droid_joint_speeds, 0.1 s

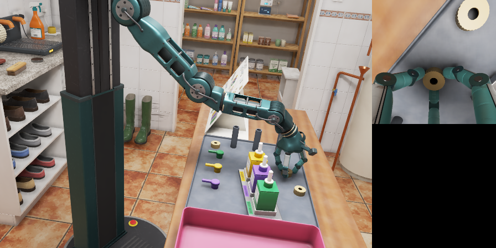R joints -21 41 45 17 -44 155, 627 241 24, 8 4 -100, -77 -63 -8, 36, tips 0 -27 152, 23 13 153, -23 13 152. Torso joints 748. Base. Camera 885 -862 692, -49 76 -44, 82 57 7

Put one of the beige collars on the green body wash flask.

[0.00, 0.00, 0.00, 0.00, 0.00, 0.00, 0.86, 0.000, 0.025, -0.017, -0.042, -0.033, -0.025, 0.040, -0.022, -0.025, 0.000, 0.000, 0.000, 0.00]
